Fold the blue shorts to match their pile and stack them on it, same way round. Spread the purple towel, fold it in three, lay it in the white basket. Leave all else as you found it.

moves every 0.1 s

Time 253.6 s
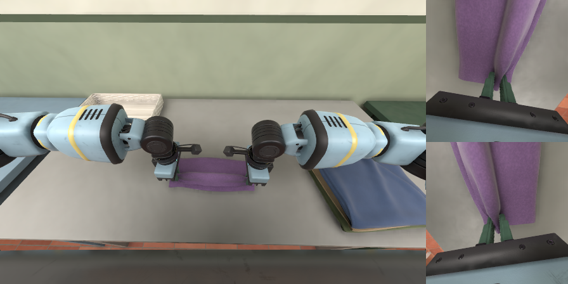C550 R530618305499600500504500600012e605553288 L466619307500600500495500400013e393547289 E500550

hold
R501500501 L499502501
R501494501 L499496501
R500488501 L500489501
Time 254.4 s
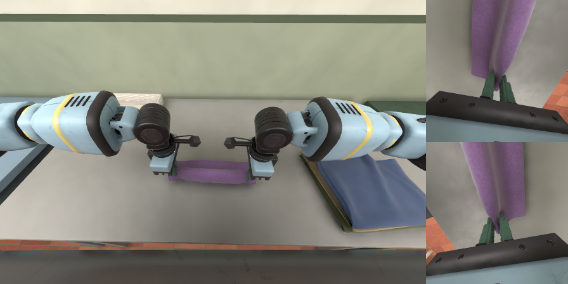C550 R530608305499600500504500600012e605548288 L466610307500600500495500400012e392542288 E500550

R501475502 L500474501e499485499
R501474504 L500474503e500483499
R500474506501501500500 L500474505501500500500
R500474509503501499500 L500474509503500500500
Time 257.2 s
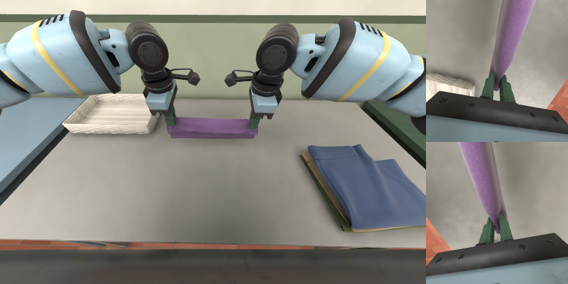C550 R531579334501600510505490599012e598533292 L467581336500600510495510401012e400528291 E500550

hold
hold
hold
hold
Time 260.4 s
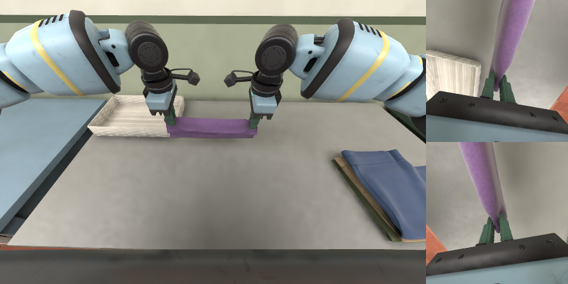C550 R530579334501599510506490599012e597533292 L466581336500599510495510401012e400528291 E500550

B507538501
B507538502
B506537502
L500500500 B506537501
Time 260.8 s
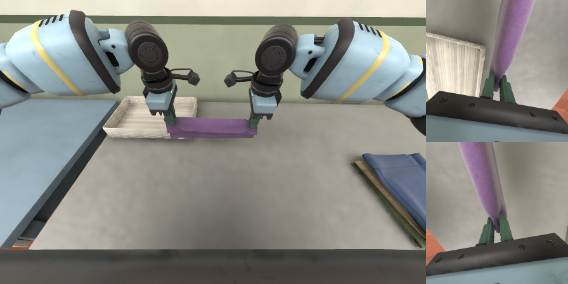C550 R531579334501599510506490599012e597533292 L466581336500599510495510401012e400528291 E500550

B506536501
B506535501
B506533501
B506531501
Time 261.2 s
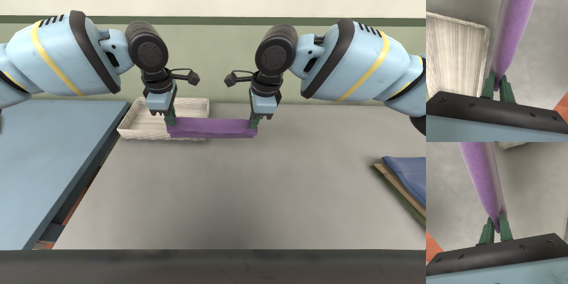C550 R531579334501599510506490599012e597533292 L466581336500599510495510401012e400528291 E500550

B505528501
B504525501
B504522501
B504518501
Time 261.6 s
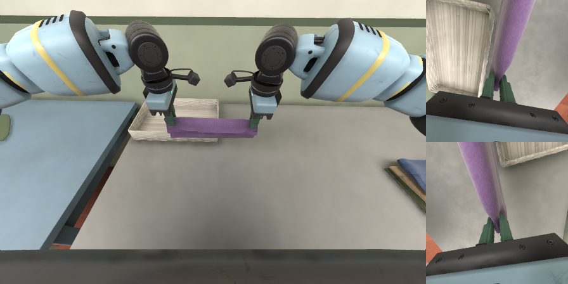C550 R531579334501599510506490599012e597533292 L466581336500599510495510401012e400529291 E500550

B503515500
B502511500
B501507500
hold
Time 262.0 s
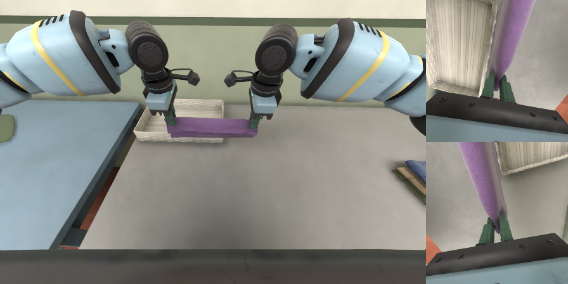C550 R531579334501599510506490599012e598533292 L467581336500599510495510401012e400528291 E500550

B500501500
hold
L500500500 B500502500
B501504500
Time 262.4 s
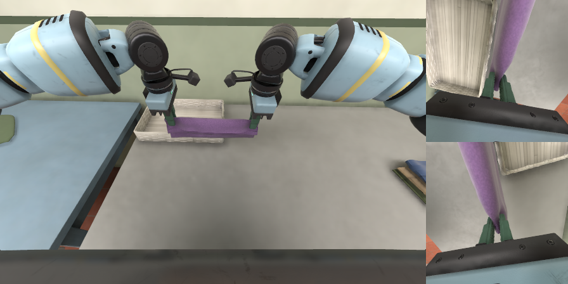C550 R531579334501599510506490599012e597533292 L466581336500599510495510401012e400528291 E500550

B501505500
B501505501
B501505501
B501506500
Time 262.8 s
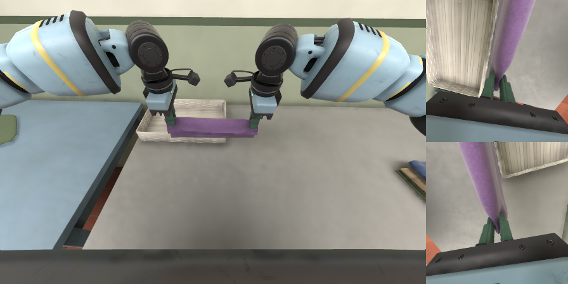C550 R531579334501599510506490599012e597533292 L466581336500599510495510401012e400529291 E500550

B501507500
B501508500
B501508500
B502509500
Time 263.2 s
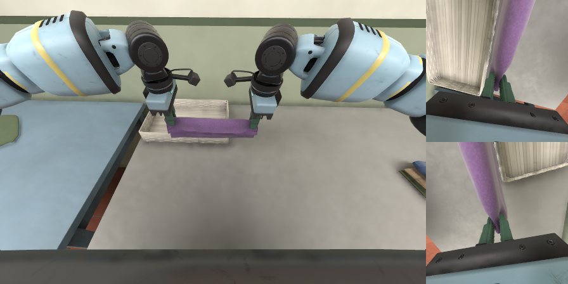C550 R531579334501599510506490599012e597533292 L467581336500599510495510401012e400528291 E500550

B502509501
B502510501
B502510500
B502510500
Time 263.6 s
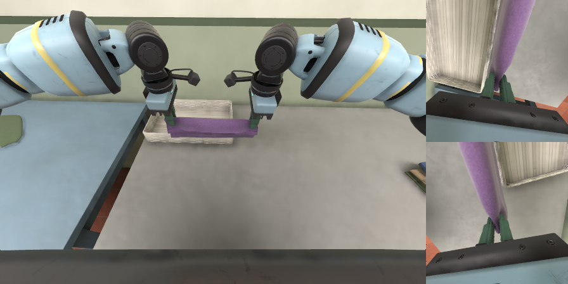C550 R531579334501599510506490599012e597533292 L466581336500599510495510401012e400529291 E500550

B502511500
B502511500
B501511500
B501510501
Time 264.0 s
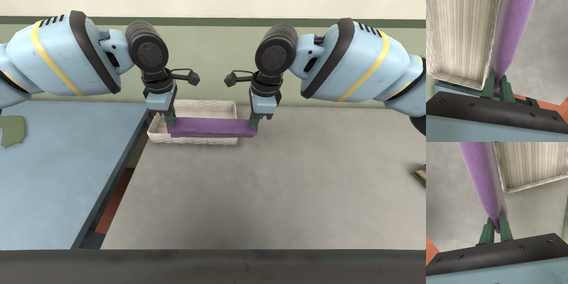C550 R531579334501599510506490599012e597533292 L466581336500599510495510401012e400528291 E500550

B502510501
B502510500
B502510500
B502509500
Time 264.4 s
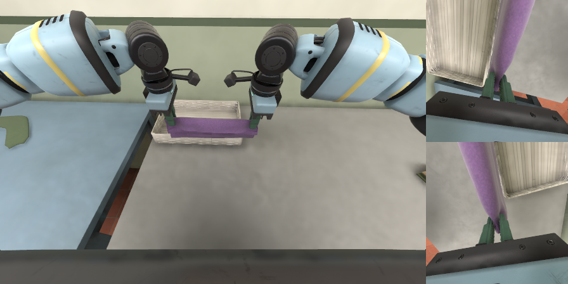C550 R531579334501599510506490599012e597533292 L466581336500599510495510401012e400528291 E500550

B502509501
B501509501
B501508500
B501507500
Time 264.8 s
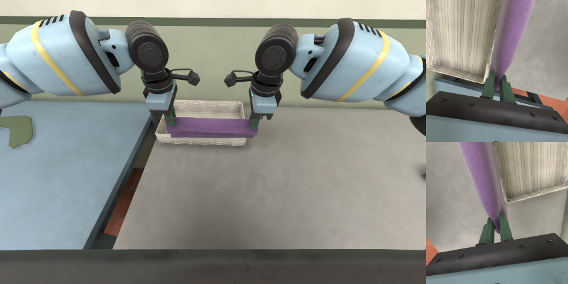C550 R531579334501599510506490599012e597533292 L467581336500599510495510401012e400528291 E500550

B501506500
B501505500
B501505500
B501504500
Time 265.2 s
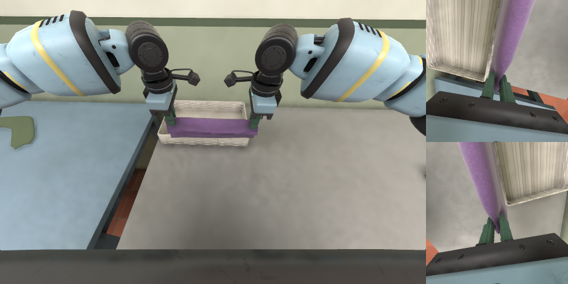C550 R531579334501599510506490599012e597533292 L466581336500599510495510401012e400528291 E500550

B501503500
B500502500
hold
hold
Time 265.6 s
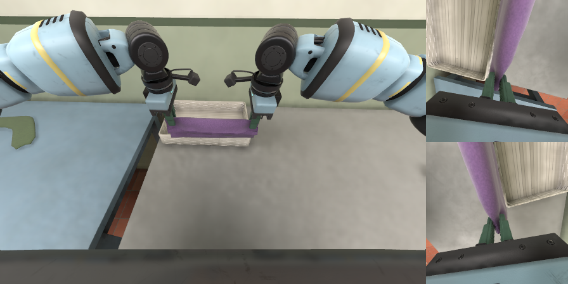C550 R531579334501599510506490599012e597533292 L466581336500599510495510401012e400529291 E500550

hold
hold
hold
hold
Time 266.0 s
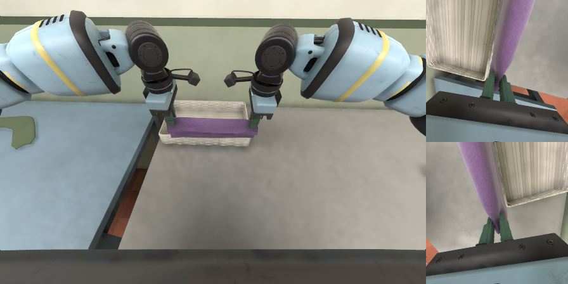C550 R531579334501599510506490599012e597533292 L466581336500599510495510401012e400528291 E500550

hold
hold
hold
hold
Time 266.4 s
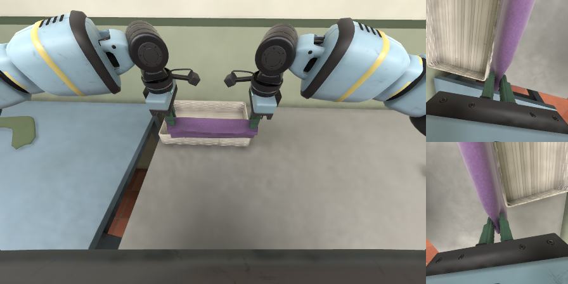C550 R531579334501599510506490599012e597533292 L466581336500599510495510401012e400528291 E500550

hold
hold
hold
hold
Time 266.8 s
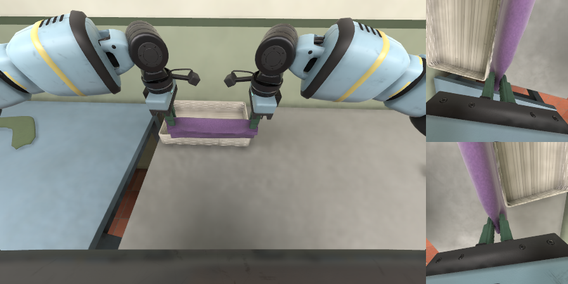C550 R531579334501599510506490599012e597533292 L466581336500599510495510401012e400529291 E500550

hold
hold
hold
hold
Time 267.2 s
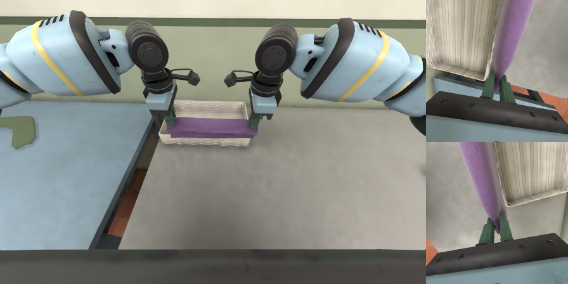C550 R531579334501599510506490599012e597533292 L466581336500599510495510401012e400529291 E500550

hold
hold
hold
hold
R498500505502500500500 L498500505502500500500
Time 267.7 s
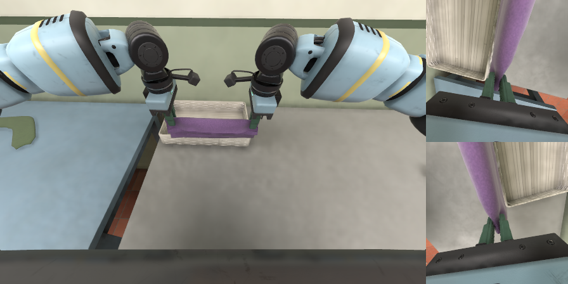C550 R531579334501599510506490599012e597533292 L466581336500599510495510401012e400529291 E500550

R496501510503500500500 L496501510503500500500
R495502513504500500500 L495502513504500500500
R495502514505500500500 L495502514505500500500
R495502514505500499500 L495501514505500499500
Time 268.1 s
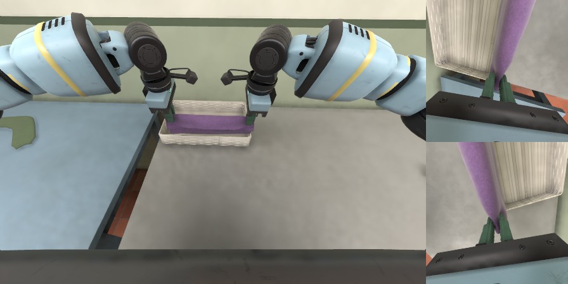C550 R529580339501599515506485599012e595534293 L465581341500599515495515401012e400529291 E500550

R495502515505500499500 L494501515505499499500
R494502516505499500500 L494502517505499500500
R494502517505499500500 L495503518505500500500
R495503518506500500500 L495503518505500500500
